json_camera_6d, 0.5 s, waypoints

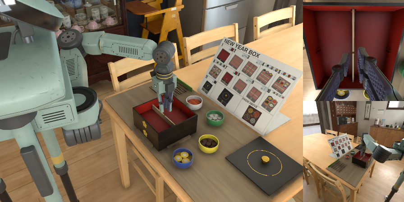R 54 24 1097, 4 80 60, 84 -35 42, 17. Base. Camera 1523, -3 -80 -60
{"arm": {"position": [0.054, 0.024, 1.097], "rotation": [-0.545, -0.487, 0.683, 0.838, -0.351, 0.418], "gripper": 0.017}, "base": [0.000, 0.000, 0.000]}

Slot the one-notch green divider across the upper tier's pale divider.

{"arm": {"position": [0.113, -0.091, 1.217], "rotation": [-0.546, -0.487, 0.682, 0.837, -0.349, 0.421], "gripper": 0.017}, "base": [0.000, 0.000, 0.000]}
